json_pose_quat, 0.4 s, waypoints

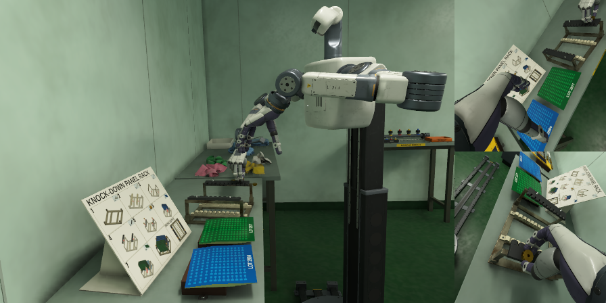R 389 -243 953, -1 0 -100, 60 80 -1, 19, tips 15 30 124, 24 64 125, 6 64 125, -10 42 56, -22 42 51. L 476 295 1174, 0 -1 -100, -64 77 -1, 96, tips 15 12 123, 21 -106 124, 4 -106 125, -13 -107 122, -28 -104 102. Base. Camera 816 1234 1336, -24 -96 -16, -97 25 -5
{"right": {"position": [0.389, -0.243, 0.953], "rotation": [0.004, -0.319, -0.948, 0.004], "gripper": 0.019, "thumb": [0.015, 0.030, 0.124], "index": [0.024, 0.064, 0.125], "middle": [0.006, 0.064, 0.125], "ring": [-0.010, 0.042, 0.056], "little": [-0.022, 0.042, 0.051]}, "left": {"position": [0.476, 0.295, 1.174], "rotation": [0.000, 0.340, -0.940, 0.003], "gripper": 0.096, "thumb": [0.015, 0.012, 0.123], "index": [0.021, -0.106, 0.124], "middle": [0.004, -0.106, 0.125], "ring": [-0.013, -0.107, 0.122], "little": [-0.028, -0.104, 0.102]}, "base": [0.000, 0.000, 0.000]}

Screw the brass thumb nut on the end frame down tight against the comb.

{"right": {"position": [0.390, -0.244, 0.952], "rotation": [0.003, -0.578, -0.816, 0.002], "gripper": 0.003, "thumb": [0.018, 0.055, 0.115], "index": [0.022, 0.052, 0.121], "middle": [0.005, 0.053, 0.120], "ring": [-0.011, 0.043, 0.056]}, "left": {"position": [0.477, 0.294, 1.174]}}
